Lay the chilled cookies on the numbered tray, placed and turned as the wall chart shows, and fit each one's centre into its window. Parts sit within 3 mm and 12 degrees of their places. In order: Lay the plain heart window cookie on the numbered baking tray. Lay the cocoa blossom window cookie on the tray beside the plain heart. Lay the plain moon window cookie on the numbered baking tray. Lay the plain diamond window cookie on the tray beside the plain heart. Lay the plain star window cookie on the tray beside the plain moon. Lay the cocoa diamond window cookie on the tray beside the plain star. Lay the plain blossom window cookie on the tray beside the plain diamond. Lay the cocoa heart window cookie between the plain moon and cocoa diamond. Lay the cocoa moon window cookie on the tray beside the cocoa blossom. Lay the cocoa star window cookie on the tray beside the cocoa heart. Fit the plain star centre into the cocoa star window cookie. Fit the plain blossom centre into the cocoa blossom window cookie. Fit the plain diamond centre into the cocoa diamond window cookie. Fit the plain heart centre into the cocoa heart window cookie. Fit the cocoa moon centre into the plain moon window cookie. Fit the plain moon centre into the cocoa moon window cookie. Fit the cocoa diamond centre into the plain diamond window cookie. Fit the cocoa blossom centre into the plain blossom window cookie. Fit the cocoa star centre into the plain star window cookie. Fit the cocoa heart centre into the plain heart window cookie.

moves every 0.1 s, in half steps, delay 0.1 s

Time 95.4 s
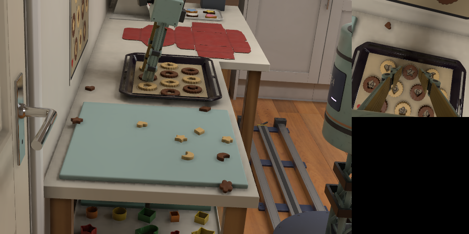C523 R490639678480598502492497600061e536442674

R514462467500496500500
R518466437500490498500
R522478412500486494500
R521490396499484492500
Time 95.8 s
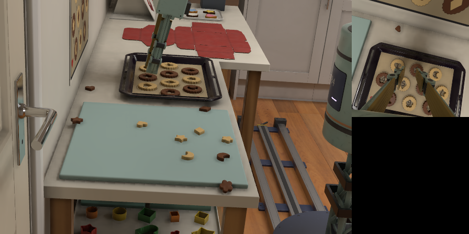C523 R493633666481598500486497599041e542436665

R521498390499482490500
R520502386501482490500
R520502384501482490500
R522500386499482492500
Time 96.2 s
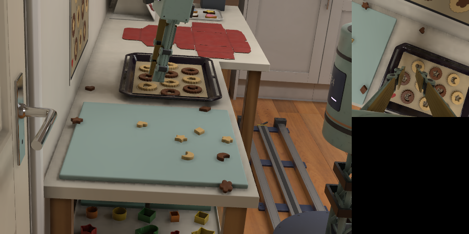C523 R498632644487599500473497596041e543435649

R522502388500480494500
R520504388500480494500
R520502388497482492500
R523502390497482492500
